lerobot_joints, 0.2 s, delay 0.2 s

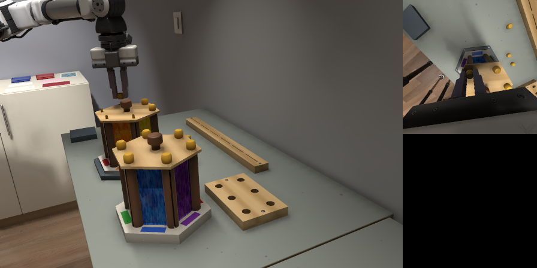R joints -84 100 79 127 75 92 60, 591 119 177, 0 0 -100, 97 -25 0, 16. Torso joints 627. Base. Camera 551 -798 388, 25 90 -35, 96 -29 -5
{"j1.pos": -83.9, "j2.pos": 100.3, "j3.pos": 79.2, "j4.pos": 127.3, "j5.pos": 75.3, "j6.pos": 92.3, "j7.pos": 60.1, "grip.pos": 15, "t1.pos": 626.8, "forward.pos": 0.0, "left.pos": 0.0, "turn_left.pos": 0.0}

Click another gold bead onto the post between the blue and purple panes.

{"j1.pos": -83.9, "j2.pos": 100.0, "j3.pos": 79.6, "j4.pos": 127.8, "j5.pos": 75.6, "j6.pos": 91.9, "j7.pos": 59.7, "grip.pos": 0, "t1.pos": 626.8, "forward.pos": 0.0, "left.pos": -0.1, "turn_left.pos": 0.0}
